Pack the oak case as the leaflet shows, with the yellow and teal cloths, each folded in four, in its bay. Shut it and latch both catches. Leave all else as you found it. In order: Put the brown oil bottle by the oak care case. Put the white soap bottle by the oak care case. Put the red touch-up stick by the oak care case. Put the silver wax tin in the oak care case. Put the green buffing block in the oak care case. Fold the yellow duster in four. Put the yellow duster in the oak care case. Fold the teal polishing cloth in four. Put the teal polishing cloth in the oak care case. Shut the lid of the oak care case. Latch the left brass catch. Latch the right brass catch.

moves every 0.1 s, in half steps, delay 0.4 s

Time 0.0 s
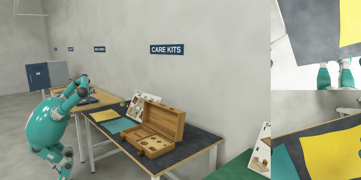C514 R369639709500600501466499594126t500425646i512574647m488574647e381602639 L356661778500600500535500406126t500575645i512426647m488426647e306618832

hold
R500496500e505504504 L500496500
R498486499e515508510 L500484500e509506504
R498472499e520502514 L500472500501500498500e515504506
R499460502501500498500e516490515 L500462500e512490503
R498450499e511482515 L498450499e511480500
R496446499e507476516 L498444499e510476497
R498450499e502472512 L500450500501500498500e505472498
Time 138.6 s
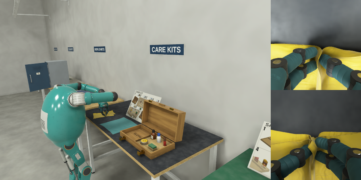C514 R407692738497600503408498462001t500488645i512507646m488504647e443623671 L398691761499600496592502538001t500513646i512494647m488496648e327619785

R499490499 L499490501
hold
hold
L500502500
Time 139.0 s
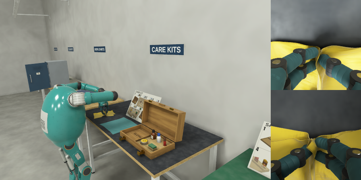C514 R407689738497600503408498462000t500488645i512507646m488504647e443621671 L398688761500600496592502538000t500512646i512495646m488496648e327617785

hold
R500496500 L500496500
R501474499 L499474501
R501446499 L500448503
R501426499 L500426503501500499500
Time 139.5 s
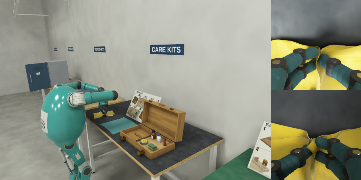C514 R407687738497600503408498462000t500488645i512507647m488504647e443620671 L398687761500600496592502538000t500512646i512495646m488496648e327616785

R501418499499500499500 L499416501
R501414499500500497500 L499412501
R501414496 L500410503
R507412496 L503410503503498500500e500448494
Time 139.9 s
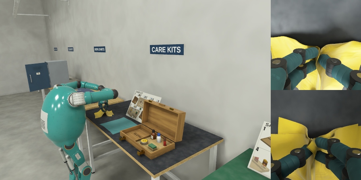C514 R407679738497600503408498462000t500488645i512507647m488504647e444617670 L398679761500600496592502538000t500512646i512495646m488496648e326613786

R515416493499496499500 L508414497503496500500
R536428485500488497500 L524426484501488499500
R557448475501480499500 L540446469500480500500
R574470468500474500500 L554468458501472501500
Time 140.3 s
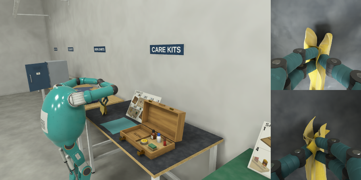C514 R407660737498600503408500461000t500488645i512507647m488504647e444606670 L398659761501600496592501538000t500512646i512495646m488496648e325604786

R584486467499470499500 L561484450503470500500
R588496465500470497500 L564494447503468500500
R585496465501470499500 L564496447501468499500
R585498465501470499500 L562498446501468499500
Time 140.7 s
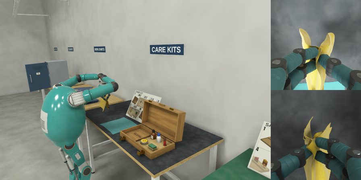C514 R414647734499600504411501454000t500488645i512507647m488504647e446598665 L402646757502600497589500546000t500512646i512495646m488496648e330595783

R585496468501470499500 L562498446501468499500
R584498467500470497500 L564498447501468499500
R584496467500470497500 L562498449501470499500
R573498470501474499500 L553498456501474499500
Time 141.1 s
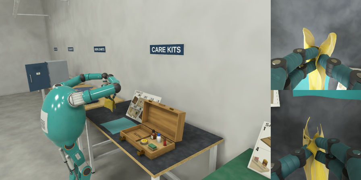C514 R432644727499600504424502435000t500488645i512507647m488504647e453598654 L416643746503600499576499565000t500512646i512495646m488496648e345593775

R556498476501480499500 L539500465501480499500
R532500486500490497500 L521502481501488499500
R513500495
hold
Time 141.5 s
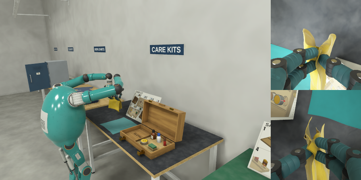C514 R452643719499600505443503418000t500488645i512506647m488504647e456599644 L431642733504600501558497582000t500512646i512495646m488496648e358592763

hold
hold
hold
hold
